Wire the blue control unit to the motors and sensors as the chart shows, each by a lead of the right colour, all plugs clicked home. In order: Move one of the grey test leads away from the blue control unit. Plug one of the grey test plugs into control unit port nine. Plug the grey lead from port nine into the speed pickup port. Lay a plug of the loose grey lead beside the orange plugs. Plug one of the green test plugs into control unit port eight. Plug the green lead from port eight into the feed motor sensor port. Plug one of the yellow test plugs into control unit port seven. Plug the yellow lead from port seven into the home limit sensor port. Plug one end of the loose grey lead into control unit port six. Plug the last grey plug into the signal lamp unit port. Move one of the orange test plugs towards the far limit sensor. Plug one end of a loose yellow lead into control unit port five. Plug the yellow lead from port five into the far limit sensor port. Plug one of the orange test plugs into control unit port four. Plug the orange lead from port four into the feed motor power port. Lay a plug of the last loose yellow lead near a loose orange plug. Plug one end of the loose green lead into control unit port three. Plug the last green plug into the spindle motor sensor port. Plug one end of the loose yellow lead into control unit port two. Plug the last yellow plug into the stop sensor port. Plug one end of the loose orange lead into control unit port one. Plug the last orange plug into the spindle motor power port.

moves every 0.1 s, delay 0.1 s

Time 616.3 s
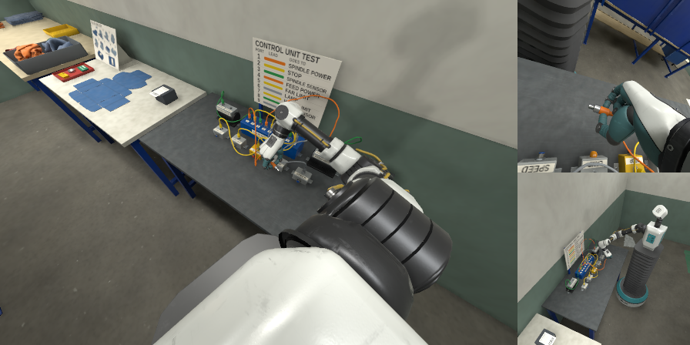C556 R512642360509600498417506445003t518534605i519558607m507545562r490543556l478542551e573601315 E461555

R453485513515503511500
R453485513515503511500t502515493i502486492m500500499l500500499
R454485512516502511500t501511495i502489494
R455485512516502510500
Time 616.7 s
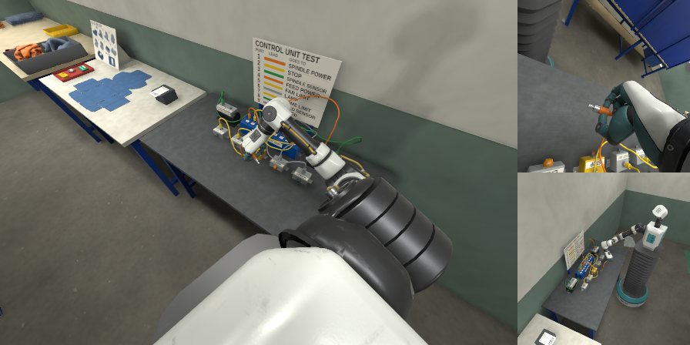C556 R495636366496599517414505449003t518534606i519558607m507545562r490543555l478542550e564607314 E461555

R454485512516502511500t502510495i500490494m500500501l501500500
R453485512515502511500i502490495l501500501
R454486512515502511500t501512494i502489494
R454486512516502510500t501514493i503487492
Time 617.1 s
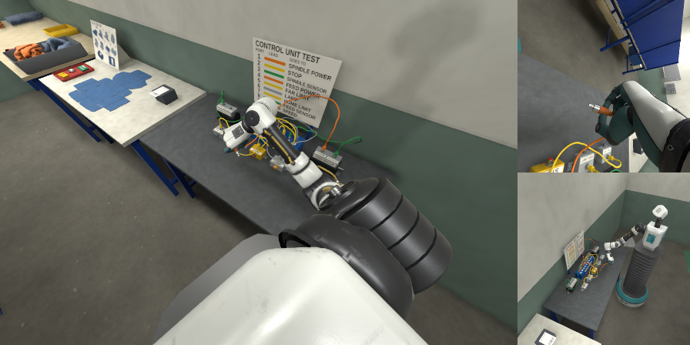C556 R473629374480589541412502452003t519534606i518559607m507545562r490543555l478542550e542617310 E461555

R454486512516502510500t501516491i503485490
R453485512516502511500t502519490i504483489
R454486512515502511500t502521488i504481487
R455486512515503511500t503522486i504479485
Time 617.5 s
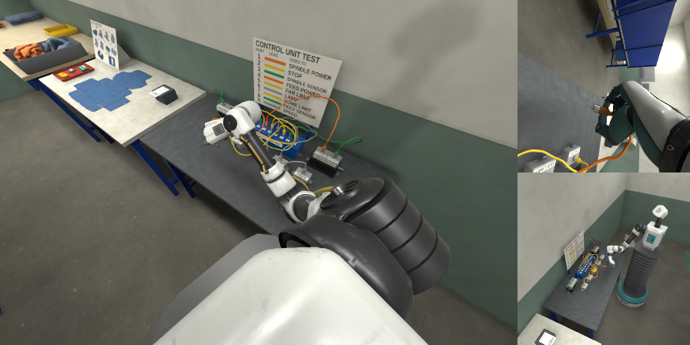C556 R456624380471576558411500455003t518534606i519558607m507545562r490543555l478542551e528621306 E461555

R455486512515503511500
R454486512516502511500
R454487512516502510500
R456487512515502510500
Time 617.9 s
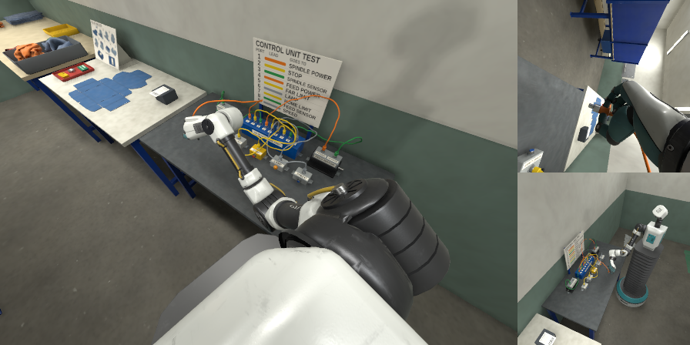C556 R436618387463556574410495458002t519535605i519559607m507545562r490543555l478542551e511620300 E461555

R461488511513502509500
R469491508511502508500
R483494504
R494497500502500502500
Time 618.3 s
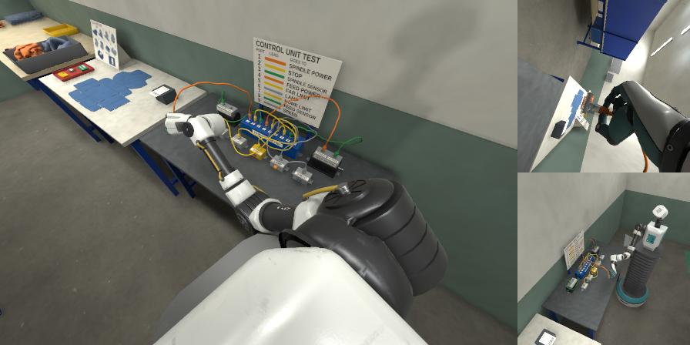C556 R420613393459536584409492459002t519535605i519559607m507545562r490543555l478542551e499617298 E461555

Rt502518490i504482489
Rt501514493i502486492m500501499r500501499l500501499
Rt501509496i502490495
Rm500500499
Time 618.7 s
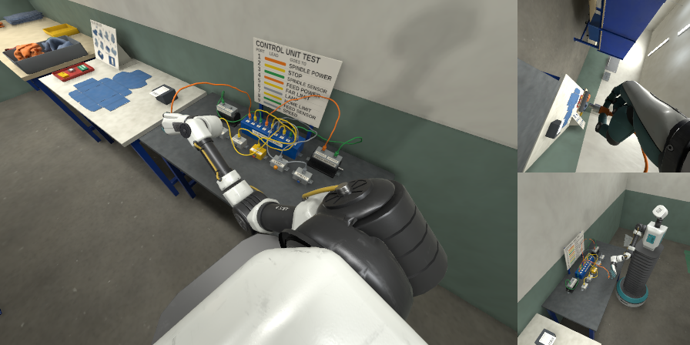C556 R418612393459534584409491459003t519535606i521559608m506546562r490544555l478543550e498616298 E461555

Rm500499500l501499501
R501499498
Rm500500501r500499501
hold
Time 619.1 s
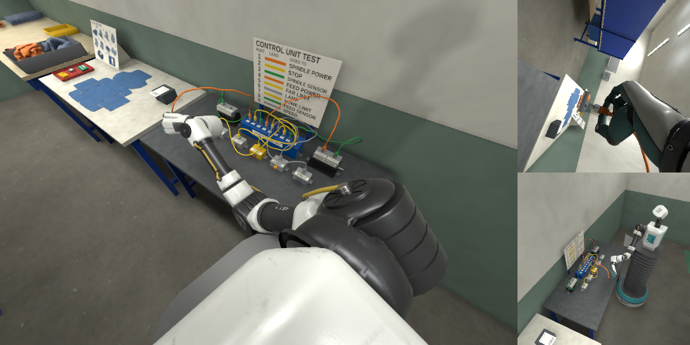C556 R418613393459534584409491459003t519534606i519559608m507545562r490544555l478542550e499616298 E461555

hold
hold
B501501499
B503503496
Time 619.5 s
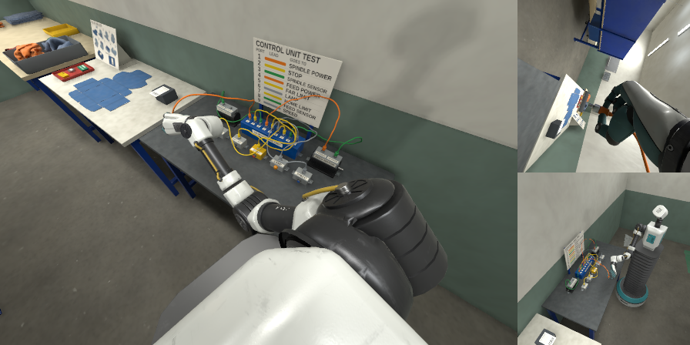C556 R418613393459534584409491459003t519534606i519559607m506546562r490543556l478542551e499617298 E461555

B507507491
B512512485
B517516480
B522520475
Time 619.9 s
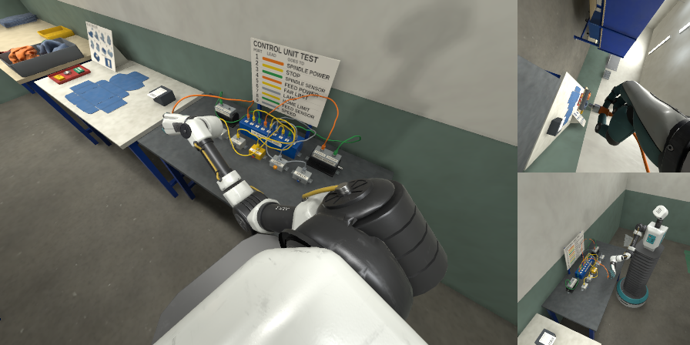C556 R418612393459534584409491459003t519534606i519559607m506546562r490543556l478542551e497617298 E461555

B526524470
B530527465
R499499500 B533530460
B537533456
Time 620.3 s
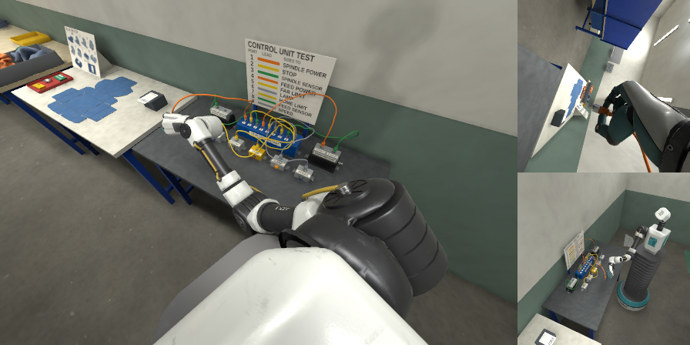C556 R418613393459534584409491459003t519534606i519559607m506546562r490543556l478542551e498617298 E461555

B540536453
B543539450
B546541446
B549543443
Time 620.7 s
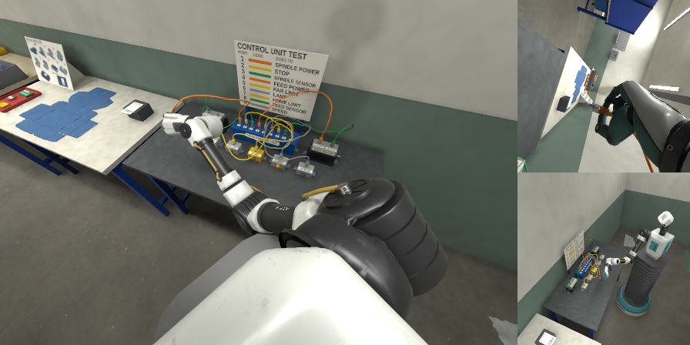C556 R418612393459534584409491459003t519534606i519559607m506546562r490543556l478542551e496617298 E461555

B551544441
B553546440
B553546439
B553546438
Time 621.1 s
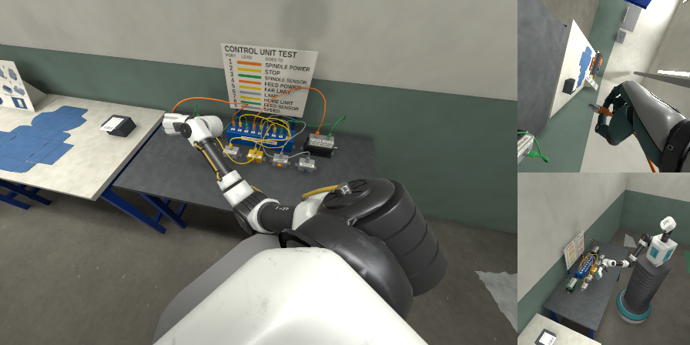C556 R418613393459534584409491459003t519534606i519559607m506546562r490543556l478542551e496617299 E461555

B554547437
B553546438
B553546439
B553546439
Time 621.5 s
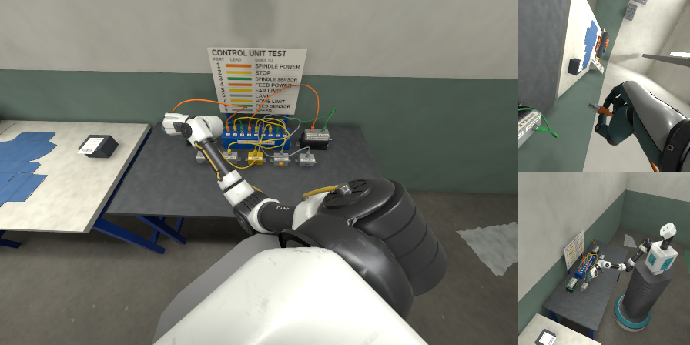C556 R418613393459534584409491459003t519534606i519559607m506546562r490543556l478542551e497617299 E461555

B551545441
B548543444
B546541446
B543538449
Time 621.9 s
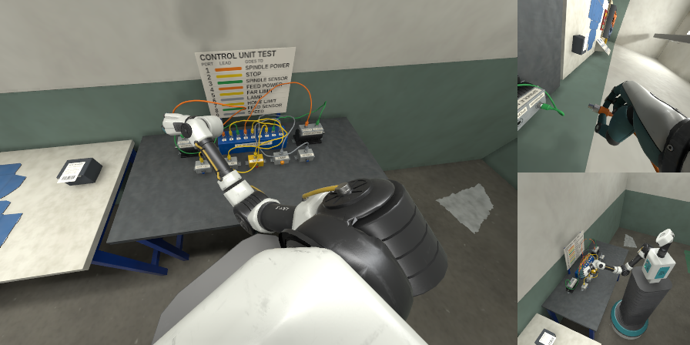C556 R419613393459534584409491459003t519534606i519559607m506546562r490543556l478542551e498617298 E461555

B541536452
B538533456
B534531460
B529527465
